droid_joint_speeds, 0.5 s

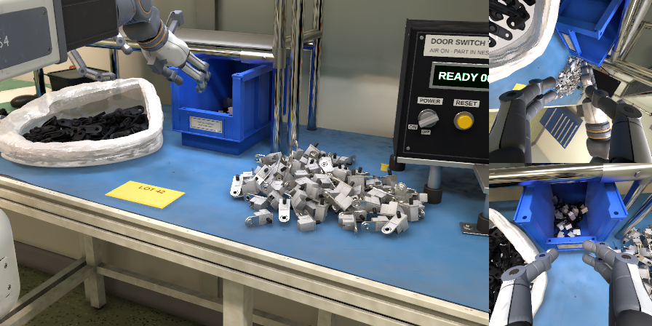R joints -3 92 135 -12 -45 106, 784 -173 174, 73 -12 -67, -15 -99 0, 36, tips 0 -27 145, 12 26 146, -12 26 146. L joints -1 92 203 55 -77 119, 732 -38 214, 24 -80 -55, 43 -42 80, 45, tips 0 32 146, 12 -30 146, -12 -30 147. Torso joints 614. Camera -230 -625 414, 89 29 -35, 31 -95 1

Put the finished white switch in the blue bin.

done
